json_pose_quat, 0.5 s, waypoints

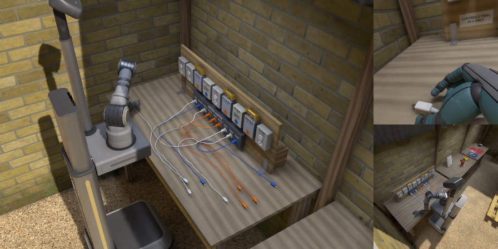R 291 429 22, 12 81 -58, 99 -15 0, 23, tips 13 13 105, 13 62 106, 6 36 63. Base. Camera -299 -1315 1318, 38 68 -63, 87 -49 -1
{"arm": {"position": [0.291, 0.429, 0.022], "rotation": [0.300, -0.673, -0.579, -0.349], "gripper": 0.023, "thumb": [0.013, 0.013, 0.105], "index": [0.013, 0.062, 0.106], "middle": [0.006, 0.036, 0.063]}, "base": [0.000, 0.000, 0.000]}

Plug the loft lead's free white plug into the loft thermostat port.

{"arm": {"position": [0.292, 0.435, 0.011], "rotation": [0.297, -0.677, -0.575, -0.351], "gripper": 0.010, "thumb": [0.013, 0.022, 0.105], "index": [0.013, 0.051, 0.106], "middle": [0.006, 0.037, 0.063]}}
